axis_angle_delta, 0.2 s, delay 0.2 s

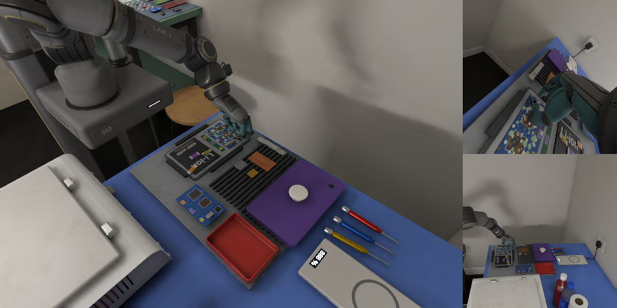R 453 171 27, 0 0 -100, 100 -6 0, 11, tips 14 22 90, 15 54 91, 6 36 62. Base. Camera 807 -229 501, -48 51 -71, 75 67 -3

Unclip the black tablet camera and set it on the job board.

position: 0.1 0.0 -1.1; rotation: -0.08 0.00 1.00 0.5; gripper: 1.1; thumb: 0.1 0.1 0.0; index: 0.0 0.1 0.0; middle: 0.0 0.1 0.0
base: 0.0 0.0 0.0
